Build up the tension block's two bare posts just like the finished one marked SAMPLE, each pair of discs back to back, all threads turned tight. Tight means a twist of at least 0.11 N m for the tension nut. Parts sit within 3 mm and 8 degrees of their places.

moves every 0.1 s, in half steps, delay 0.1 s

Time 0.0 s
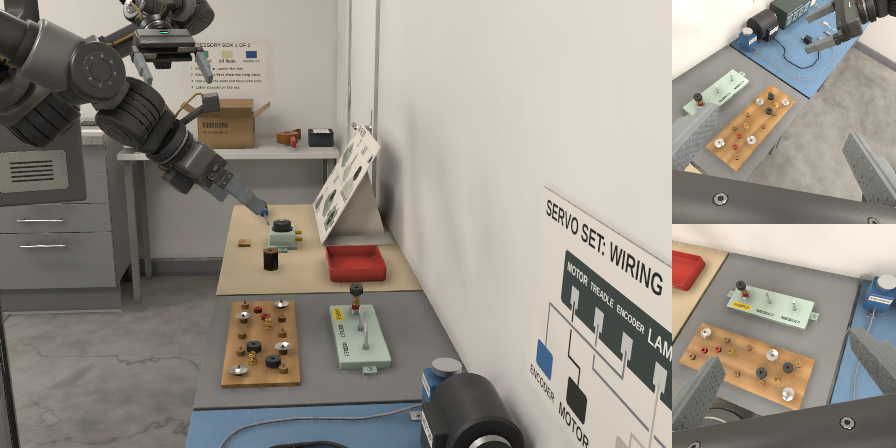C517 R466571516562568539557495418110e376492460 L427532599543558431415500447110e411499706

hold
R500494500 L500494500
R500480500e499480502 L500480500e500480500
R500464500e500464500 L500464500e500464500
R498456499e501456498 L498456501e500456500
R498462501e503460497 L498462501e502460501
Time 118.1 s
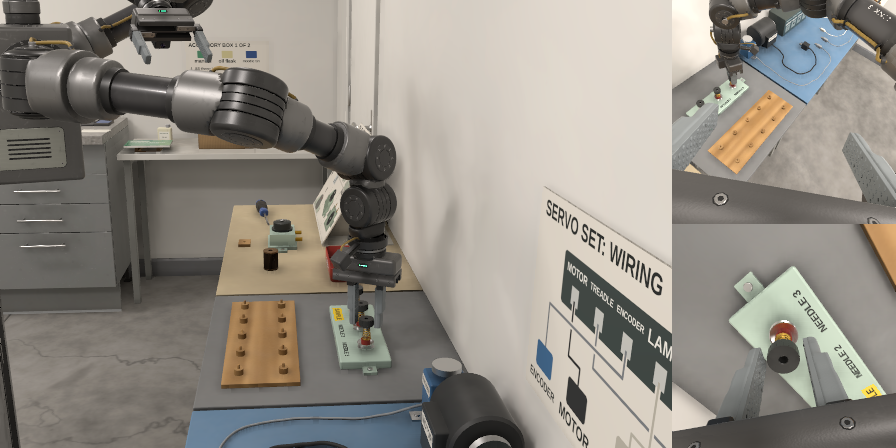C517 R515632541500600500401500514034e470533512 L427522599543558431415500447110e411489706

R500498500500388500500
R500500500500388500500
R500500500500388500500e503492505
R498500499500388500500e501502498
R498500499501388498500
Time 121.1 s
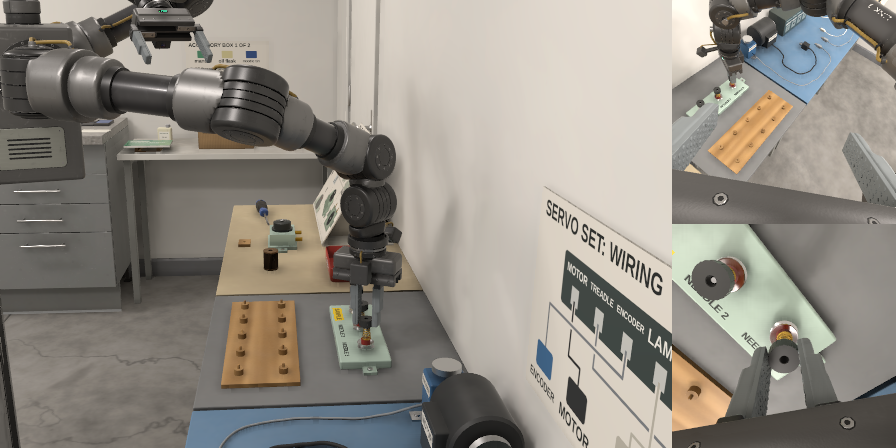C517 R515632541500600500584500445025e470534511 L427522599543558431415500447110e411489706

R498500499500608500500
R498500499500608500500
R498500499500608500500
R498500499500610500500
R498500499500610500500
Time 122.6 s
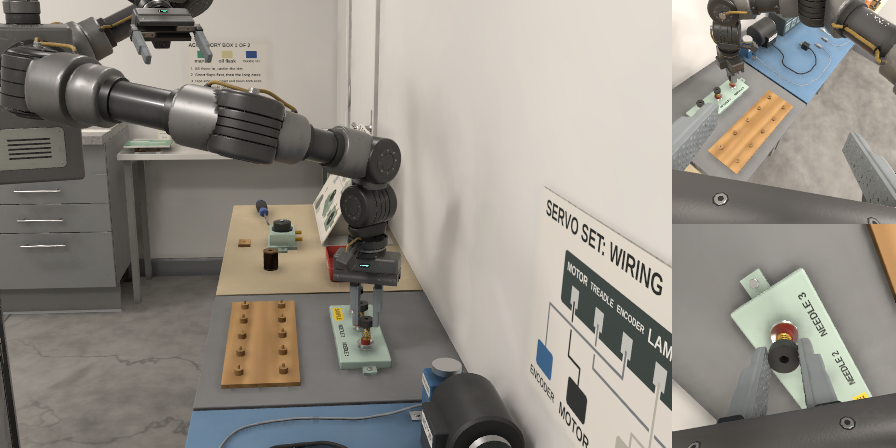C517 R515632541500600500410500543025e469540510 L427522599543558431415500447110e411489706

R499500502500610500500e499498502
R499498502500608500500
R500498500500608500500e498496499
R500498500500610500500
R500498500500604500500e500504500
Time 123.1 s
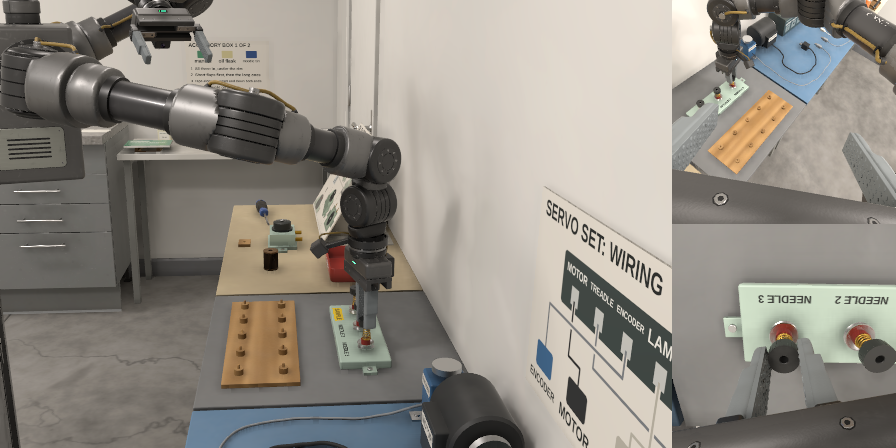C517 R515632541500600500488500599025e469541510 L427522599543558431415500447110e411489706

R500498500501574498500
R500498500501540498510
R500498500500516500509
R500498500500506500500
hold
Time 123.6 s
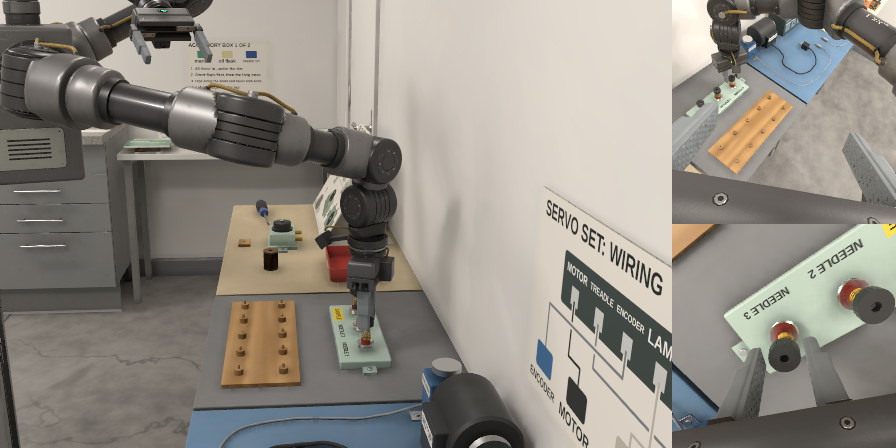C517 R515632541500600500525500597034e468542510 L427522599543558431415500447110e411489706

hold
hold
R498500499500452500500
R498500499500406500500
R500500500500390500500e503480503
R500500500500388500500
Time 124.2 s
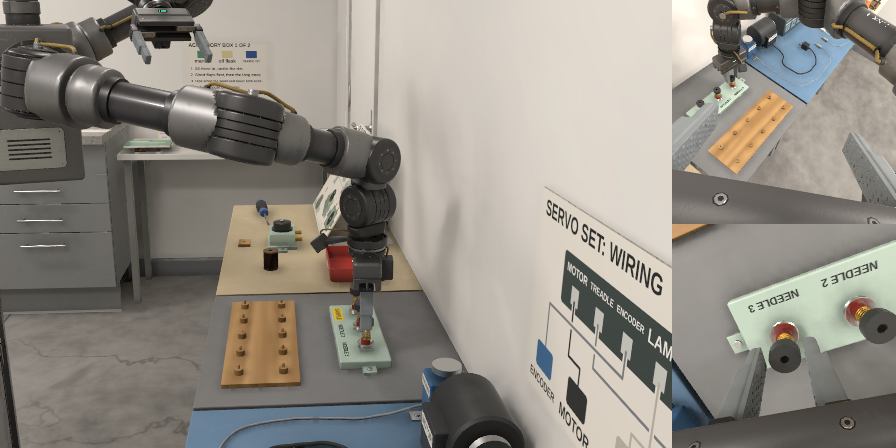C517 R515632541500600500482500598034e469540510 L427522599543558431415500447110e411489706

R499498502500388500500
R499500502500388500500
R500500500500388500500e506476508
R500500500500388500500
R500498500500386500500
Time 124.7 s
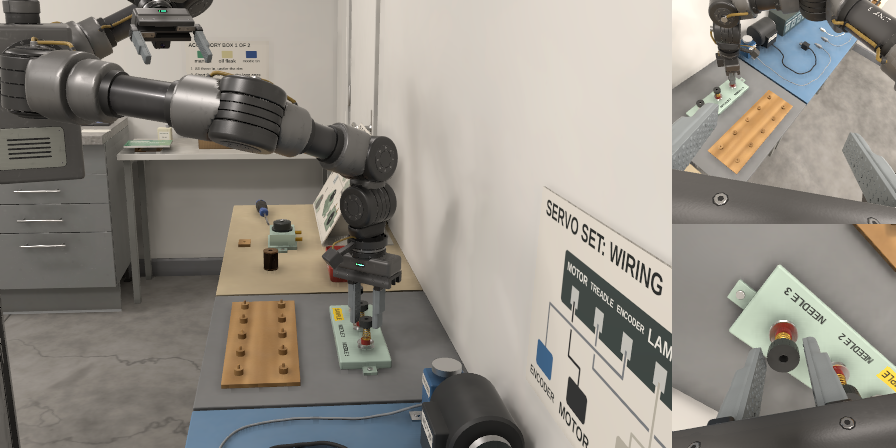C517 R515632541500600500406500535034e470534511 L427522599543558431415500447110e411489706

R500498500498386499500
R500500500498388499500
R500500500500388500500
R500500500500388500500
R500498500500386500500e500498500
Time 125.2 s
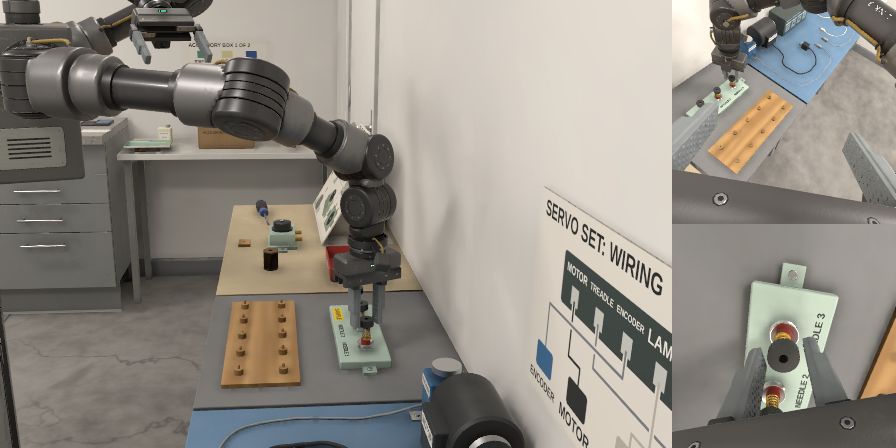C517 R515632541500600500423500436034e471530513 L427522599543558431415500447110e411489706

R498498499500388500500
R498500499500388500500e501504496
R500500500500388500500
R500500500500388500500e502500501
R500498500500388500500e501502498
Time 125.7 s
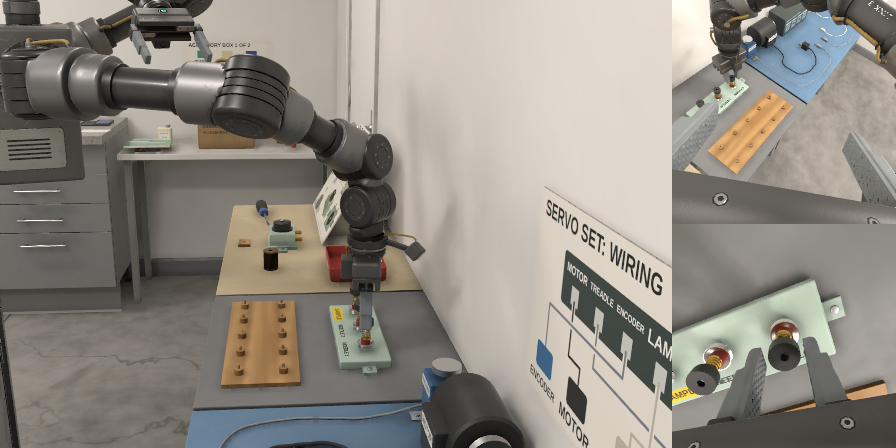C517 R515632541500600500516500401034e471530513 L427522599543558431415500447110e411489706

R500500500500388500500e499506498
R500500500500386500500
R500500500500388500500e502500501
R500500500500386500500
R498500499500388500500e501500498
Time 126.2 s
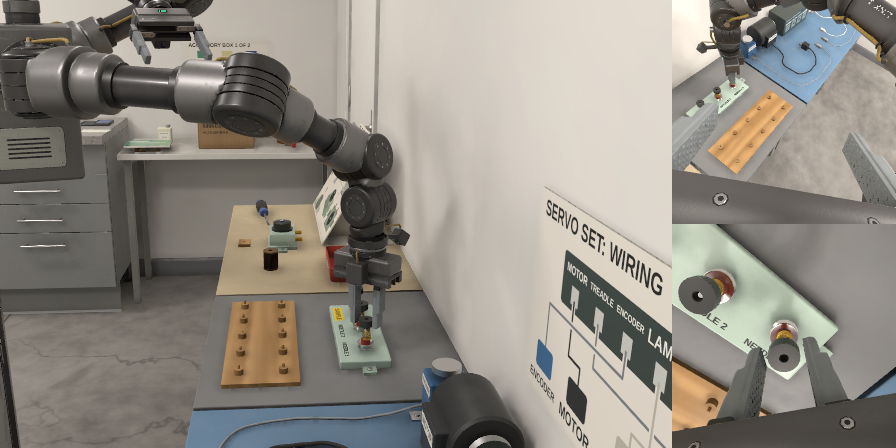C517 R515632541500600500593500464034e471530513 L427523599543558431415500447110e411489706

R499498502500388500500
R500500500500396500500
R500500500500434500500
R500498500500474500500
hold
